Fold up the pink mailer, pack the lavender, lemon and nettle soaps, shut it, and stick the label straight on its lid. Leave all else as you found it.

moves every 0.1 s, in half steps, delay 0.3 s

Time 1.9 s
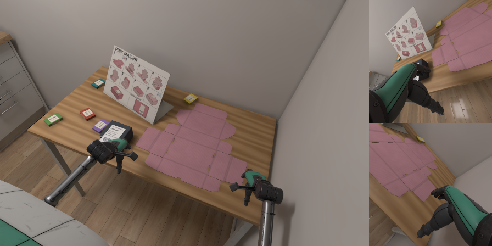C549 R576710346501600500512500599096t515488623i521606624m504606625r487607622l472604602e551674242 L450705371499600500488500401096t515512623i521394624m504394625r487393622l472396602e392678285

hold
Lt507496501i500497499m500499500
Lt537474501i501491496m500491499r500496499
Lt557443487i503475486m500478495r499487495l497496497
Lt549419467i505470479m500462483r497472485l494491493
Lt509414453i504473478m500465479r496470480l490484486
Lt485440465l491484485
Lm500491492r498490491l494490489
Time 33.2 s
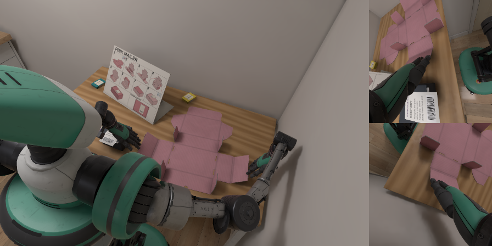C549 R607713361551580469432560542029t556603574i527644597m497650606r483645597l460624584e550663305 L435723400467594497406467491028t555396575i527356596m499350606r483355597l460375583e345673394

Rm509511484 L504502498m508488484
Rm509510485 Li499503503m508489485
Rm510510484 Li499504504m509492488
Ri499498502m511510484 Li499504505m508492488
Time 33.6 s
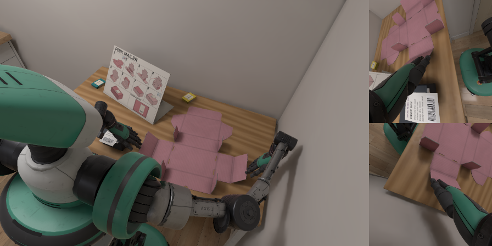C549 R607712361550581469432559543031t556603574i528646593m499653603r483645597l460624584e550663305 L435723400469595497406468491031t555396575i527354594m502346601r483355597l460375583e344673394

R488504503500496504500i498498502m511510484 L508506496500502496500i498505507m508492489
R478498505504496508500m512507488 L512510493501504482500i497506507m508492489
R472496506505496512500i497495504m512509483 L519514491501504474500i496506507m508493490
R468500506505496512500i496495505m512509483 L525512491502502470500i496506508m508495492
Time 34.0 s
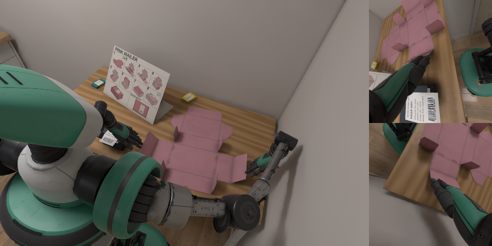C549 R607712361549582470431558544032t556603574i529647592m501653603r483645597l460624584e550663305 L435723401471596497405471490033t555396575i529353592m504344598r483355597l460375583e343673393

R470508506505496512500i495493507m511508485 L529508492501502476500
R476512505503496510500i495490511m509507487 L531506492i497508509
R486496503502496506500i495492511m508506489 L526492495500504502500i501501501m503498497
R502464500496496498500i494488513m508507489 L510470499500502506500i502498497m503500500
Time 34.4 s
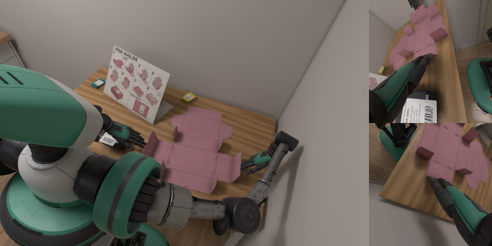C549 R601712363542587475426549546033t556603574i529648590m506655597r483645597l460624584e550664303 L440725399491600499401491491032t555396575i525357598m510341594r483355597l460375583e338673389

R516436497493498490500i496493508m505506491 L490446501502500506500m502501502
R520424495493500488500i501502499m502503497 L472424502500500506500m500501501e485460517
R516436495495500490500i503506495m502502499 L470428502500500506500i500499499m499501502
R508466496m499501501 L482460503m498501502
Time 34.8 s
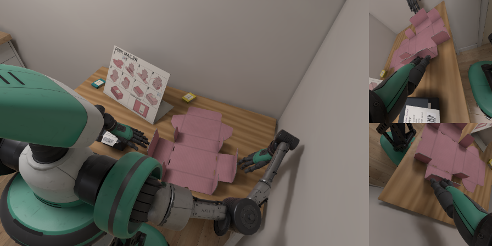C549 R601706363542587474426549545030t556603574i524637602m513660589r483645597l460624584e551662303 L443720399488599499401488492032t555396575i527358598m513341595r483355597l460375583e340673391

R502492500m499499503 Lm497501501
Rm497499502 Lm496499499
Rm496500501 Lm496499499
Rm495500502 Lm495499498
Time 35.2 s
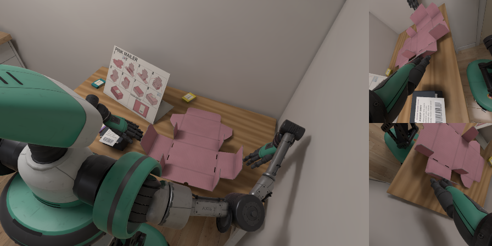C549 R604697362546584472428554544033t556603574i527643597m513660591r483645597l460624584e552659304 L438710399486599499401486492031t555396575i527357597m510344599r483355597l460375583e338668393

R498498500m497499502 Lm495500499
Rm496498502 Lm496499498
R498498502m496497504 Lm498501500
Rm496496506 Lm500501501
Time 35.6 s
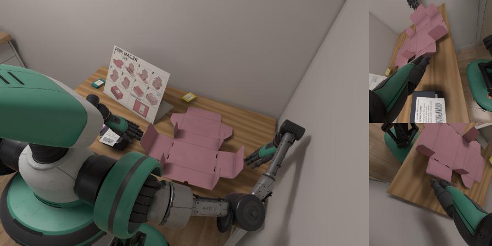C549 R604697362546584472428554544033t556603574i527643597m507659595r483645597l460624584e552659304 L439710399486599499401486492030t555396575i527357597m504345600r483355597l460375583e338668393

Rm499496506
Lm502501502
Rm501499501
R496500500500498502500
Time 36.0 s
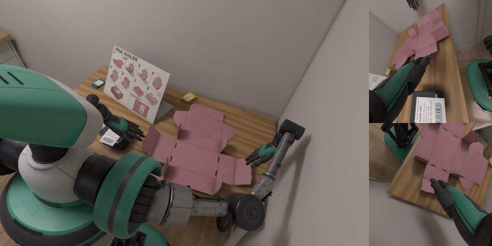C549 R603697362546584472428554544030t556603574i527643597m503654601r483645597l460624584e552659304 L439710399486599499401486492030t555396575i527357597m502346600r483355597l460375583e338668393

R461500514504494508500 Lm501500500
R422498532509492519500
R400500539511490521500e497506480
R394502536511490521500e499502478
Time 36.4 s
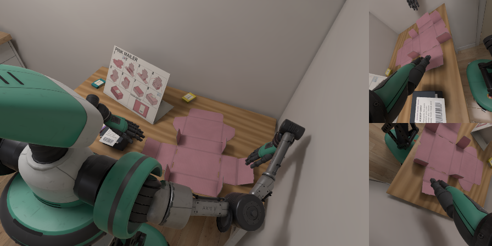C549 R600697364544586474426551543030t556603574i527643597m504653602r483645597l460624584e552660304 L439710399486599499401486492029t555396575i527357597m504347602r483355597l460375583e338668393

R390506530507492514500
R388510526504496508500
R387514520
R385518516498500498500
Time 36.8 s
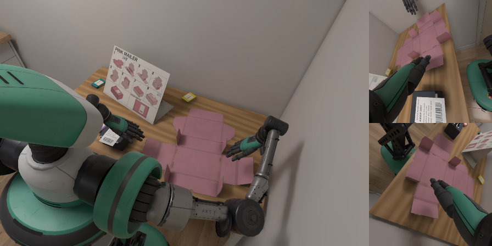C549 R578698372535592483417539540030t556603574i527643597m504653602r483645597l460624584e551662300 L439710399486599499401486492029t555396575i527357597m504347602r483355597l460375583e338668393

R385518514496500496500
R385518514496500496500
R391516514498500496500
R401516513498500494500
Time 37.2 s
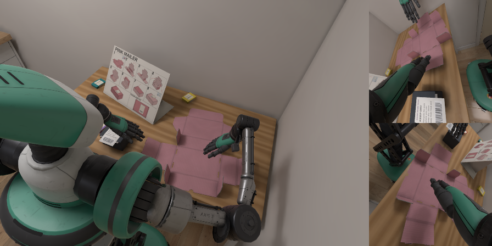C549 R554701376536591482417540539030t556603574i527643597m504653602r483645597l460624584e549666298 L439710399486599499401486492029t555396575i527357597m504347602r483355597l460375583e338668393

R438510507
R476502503
hold
hold
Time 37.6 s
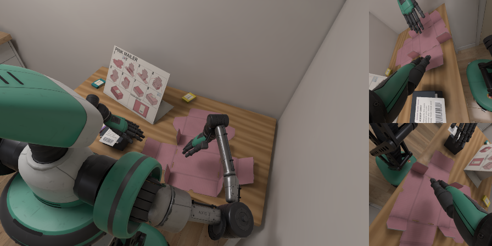C549 R534705378540590481419545539030t556603574i527643597m504653602r483645597l460624584e546671302 L438710399486599499401486492029t555396575i527357597m504347602r483355597l460375583e338668393

hold
hold
hold
R502500498
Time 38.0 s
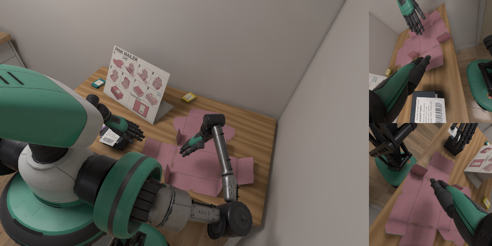C549 R534704379540590481419544539030t556603574i527643597m504653602r483645597l460624584e546671302 L439710399486599499401486492029t555396575i527357597m504347602r483355597l460375583e338668393

hold
hold
R500500500
hold
R508518498500498500500 L511504483496502498500
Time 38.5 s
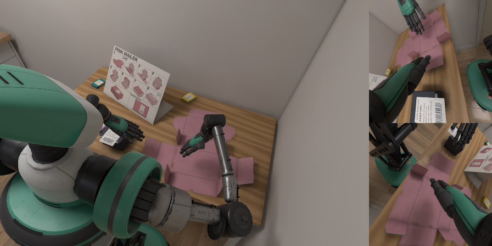C549 R534705378540590481419544539030t556603574i527643597m504653602r483645597l460624584e546671302 L439710399486599499401486492029t555396575i527357597m504347602r483355597l460375583e338668393

R526558493500494500500 L533512448488504491500
R533590490500492500500 L553520419483508487500
R520604493 L559522407481508485500
R508592496 L559522407481508483500
R502564498 L557522409481508483500
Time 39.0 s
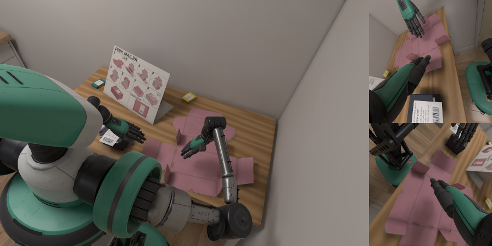C549 R538713378540590482418544536030t556603574i527643597m504653602r483645597l460624584e546672298 L443712392490599493401489494029t555396575i527357597m504347602r483355597l460375583e342673392

R504540498 L557524411481508485500
R508532498 L557524409481508485500
R508530496 L559524409481506485500
R506524496 L559524411481506485500
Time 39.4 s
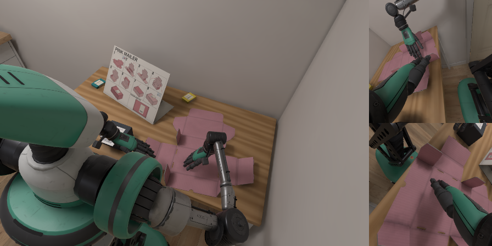C549 R540730377540590482417544535030t556603574i527643597m504654602r483645597l460624584e544675297 L456717372500598480400500501029t555396575i527357597m504347602r483355597l460375583e350683389

L559526415481508485500
Rm498495506 L559528417481508483500
Rm497495507 L554542429483506485500
Rm496494507 L541572454489504489500
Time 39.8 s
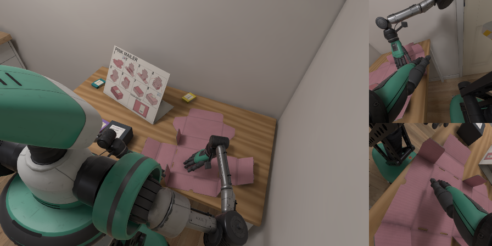C549 R542732377537592485416540537032t556603574i527643597m506658596r483645597l460624584e543676296 L469722351509594466401511506029t555396575i527357597m504347602r483355597l460375583e360693382

R498514498493500490500m496493508 L527588483492502494500
Rm496491510 L515586513
Rm496492509 L507566526498500498500
Rm496491511 L503534522
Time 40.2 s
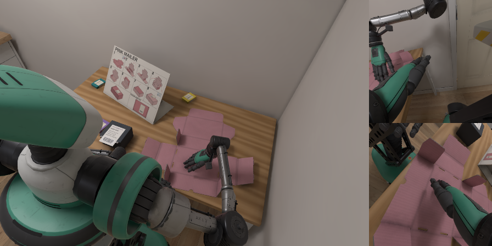C549 R542732377536592486415539536032t556603574i527643597m506657597r483645597l460624584e543676296 L479734337515589456403521509029t555396575i527357597m504347602r483355597l460375583e367699375

Rm496490511
Rm495492510
Rm495490511
Rm495489511 L502500504
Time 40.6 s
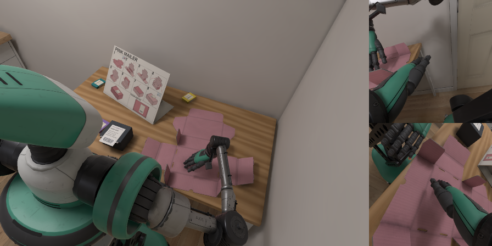C549 R541732377536592486415539536031t556603574i527643597m506656598r483645597l460624584e543676296 L481745340516588455403522509029t555396575i527357597m504347602r483355597l460375583e368699376

Rm495489512
Rt503497498m496490511l500498502
Rt504497498
Rt522489497l500499501
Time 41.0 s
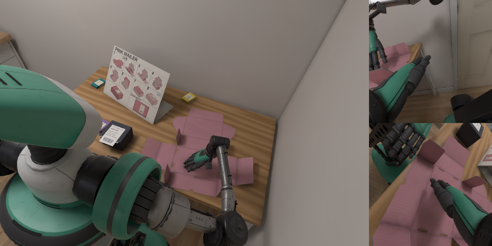C549 R541732377536592486415538536031t556603574i527643597m505655599r483645597l460624584e543676296 L481745340516588455403522509029t555396575i527357597m504347602r483355597l460375583e368699376

Rt530484497
Rt528483496
Rt524480494
Rt516485495
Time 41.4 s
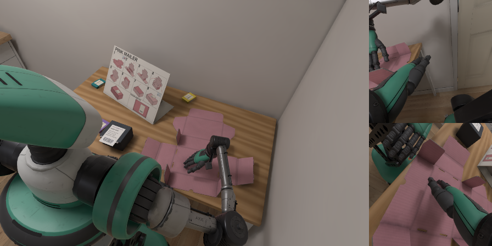C549 R541732377536592487415538536041t576594572i527643597m505655599r483645597l460623585e543676296 L481745340516588455403522509029t555396575i527357597m504347602r483355597l460375583e368699376

Rt511488496
Rt510487495
Rt511484494
Rt512482493
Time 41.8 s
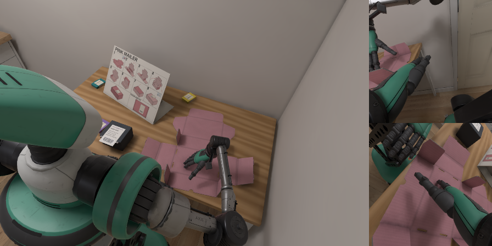C549 R541732377536592487415538536061t600574566i527643597m505655599r483645597l460623585e543676296 L481745340516588455403522509029t555396575i527357597m504347602r483355597l460375583e368699376

Rt510482492
Rt508483492
R502518496t506485493 L502498508
R502522496t505487494 L501496520500500498500
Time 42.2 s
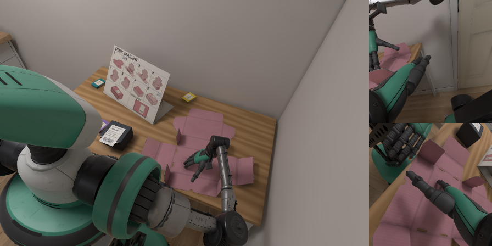C549 R541732377536592487415538536081t614553557i527643597m505655599r483645597l460623585e543676296 L481745340516588455403522509029t555396575i527357597m504347602r483355597l460375583e368699376

R502524498t504486494 L506488530498496492500
Rt504484493 L514474531497492486500l500501501
Rt503483492 L520466533495490480500l498501501
Rm498489512 L526466535495490478500
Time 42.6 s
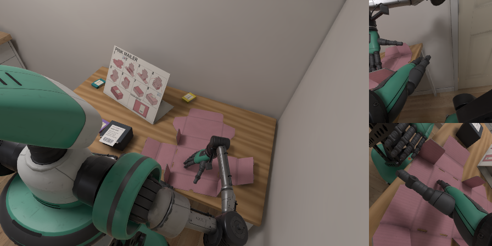C549 R541732377535593487415538536096t621536549i527643597m504656598r483645597l460623585e543676296 L481744343519587455403525508029t555396575i527357597m504347602r483355597l461376584e367698377

L526470539495490480500
R502518494t500498499 L526474543493490480500l497500499
L525480549493490482500
L523486553495490484500l496499497
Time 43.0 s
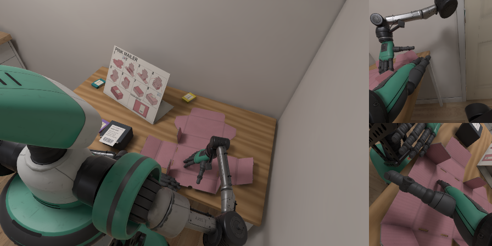C549 R541733378535593487415538537096t623519542i527643597m498658596r483645597l460623585e543676296 L486737349534582454408539501029t555396575i527357597m504347602r483355597l462377586e365698377

L521490557497492490500l496501499
L517496559496496496500l496501500e511494513
L513504557l497502501
L513510557l497502502
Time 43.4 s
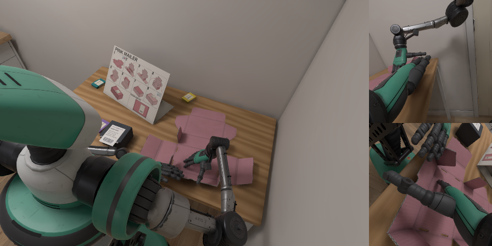C549 R541733377536592487415538537096t623519541i527643597m498658596r483645597l460623585e543676296 L491733358546577455413550495029t555396575i527357597m504347602r483355597l461377584e366697379

L510514545
L507510524l498501501
Ll499501502
L502506504
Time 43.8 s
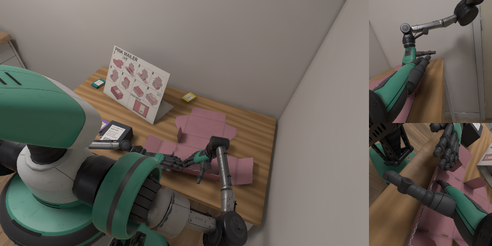C549 R541733378536593487415538537096t623519541i527643597m498658596r483645597l460623585e543676296 L493733369547576456414550495029t555396575i527357597m504347602r483355597l459378585e369696380

Ll499501502
hold
hold
Rt493530514m504497505
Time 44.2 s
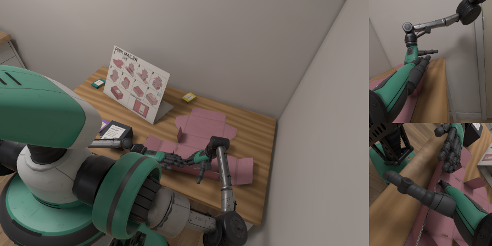C549 R541733378536593487415538537096t623519541i527643597m498658596r483645597l460623585e543676296 L493733370547576456414550495029t555396575i527357597m504347602r483355597l459377585e369696381

Rt473559526m505496506 Ll500502502
Rt444574529m506495507
Rt443555519m507492510
Rm507491511 L500506500
Rt482510502m508492510 Ll500502502
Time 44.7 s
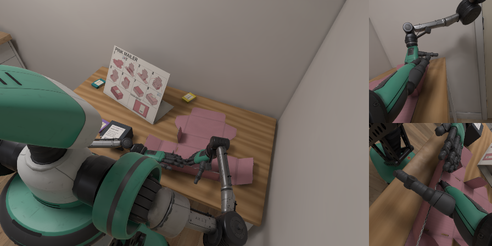C549 R542733377536592487415538537076t610561561i527644597m499660593r483645597l460623585e543676295 L493733370547576456414550495029t555396575i527357597m504347602r483355597l460377585e369696381

Rt489505500m509490512
Rt488505501m509489513 Ll501501502
Rm510488514 Ll501500501
Rm510487515 L502484504496500502500
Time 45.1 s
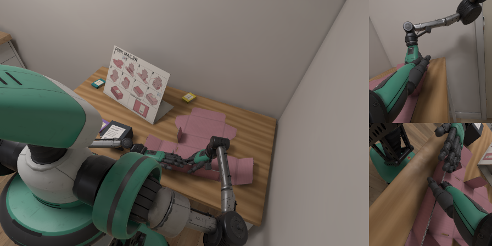C549 R541733377536592487416539537037t566599574i527644597m499659593r483645597l460623585e543676295 L493734370547576455414550494029t555396575i527357597m504347602r483355597l459378586e369696380

Rt489504501m511487516 L503444510492498504500
Rt488505501m512486516 L510420529486494505500l501500500
Rt487505500m512485517 L519434551475490511500l500499499
Rt486505500m513484517 L524458565467488512500e526480531
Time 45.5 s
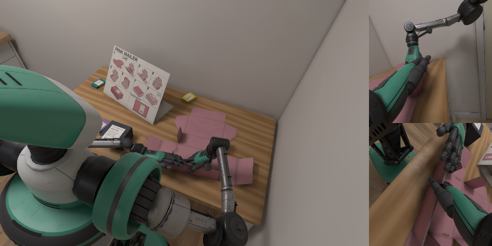C549 R541733377536592488416538538035t561601575i527644597m499659594r483645597l460623585e543676295 L493731370546576454413549493029t555396575i527357597m504347602r483355597l460378587e369695383

Rt486505500m513484518 L526470572463486512500l500499499
Rm514483518 L526478572463486512500
Rt490503500m515482519 L526478570465486512500
Rm515480520 L526480570465486514500
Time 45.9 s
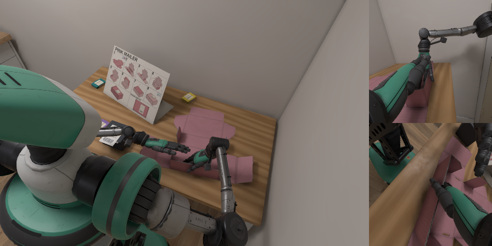C549 R541733377536592488416538538032t556604575i527644597m499658596r483645597l460623585e543676295 L497718380545569444411540478029t555396575i527357597m504347602r483355597l460377586e373690390

Rm516479520 L526480572465486514500
Rt491503500m516477521 L526482572467486512500
Rm516477521 L526482574467486512500
Rt490504499m517476521 L530488582469488512500e553468521
